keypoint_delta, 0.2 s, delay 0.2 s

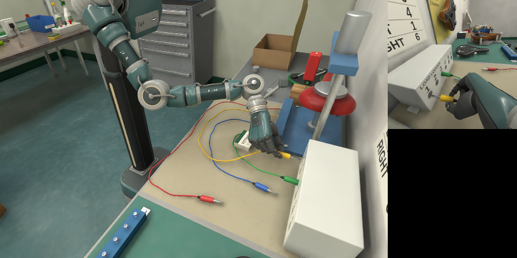R 243 494 491, 56 76 -32, -49 0 -87, 4, tips 16 34 124, 16 60 125, 7 44 63, -10 43 57, -22 42 52. Base. Camera 554, -3 62 78, 100 4 0

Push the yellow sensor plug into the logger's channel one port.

R513499492499500497504500505t502506499i501493498m500500500r500500500l501500499 B500500500
